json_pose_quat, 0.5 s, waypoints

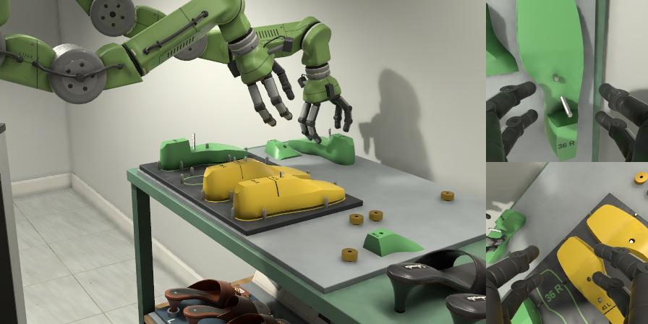R 552 23 202, 48 22 -85, -16 -93 -33, 61, tips 18 -38 146, 18 38 146, -18 38 147, -18 -38 146. L 700 304 77, 21 11 -97, 87 42 24, 70, tips 18 43 146, 18 -43 146, -18 -43 146, -18 43 146. Base. Camera 437 -1255 474, 3 96 -29, 100 -3 0
{"right": {"position": [0.552, 0.023, 0.202], "rotation": [0.146, -0.954, 0.118, -0.234], "gripper": 0.061, "thumb": [0.018, -0.038, 0.146], "index": [0.018, 0.038, 0.146], "middle": [-0.018, 0.038, 0.147], "ring": [-0.018, -0.038, 0.146]}, "left": {"position": [0.700, 0.304, 0.077], "rotation": [0.060, 0.527, 0.842, 0.102], "gripper": 0.070, "thumb": [0.018, 0.043, 0.146], "index": [0.018, -0.043, 0.146], "middle": [-0.018, -0.043, 0.146], "ring": [-0.018, 0.043, 0.146]}, "base": [0.000, 0.000, 0.000]}

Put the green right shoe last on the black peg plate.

{"right": {"index": [0.018, 0.039, 0.147]}, "left": {"position": [0.701, 0.303, 0.038], "rotation": [0.065, 0.527, 0.841, 0.102], "thumb": [0.018, 0.043, 0.147], "index": [0.018, -0.043, 0.147], "middle": [-0.018, -0.043, 0.147], "ring": [-0.018, 0.043, 0.147]}}
